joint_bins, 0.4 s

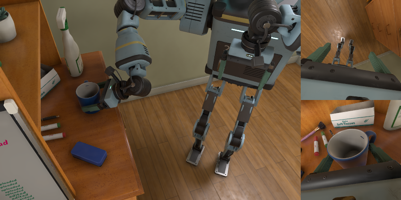R joints -45 140 39 94 52 -94 -52, 569 -496 50, 26 -88 -40, -96 -29 1, 101. L joints 138 10 -90 84 118 -98 76, 433 -3 210, 0 0 -100, 0 -100 0, 110. Torso joints 467. Camera 1039 -32 706, -62 -28 -73, -41 91 -1

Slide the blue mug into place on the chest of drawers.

133 134 132 139 137 115 134 248 128 128 128 128 128 128 128 255 128
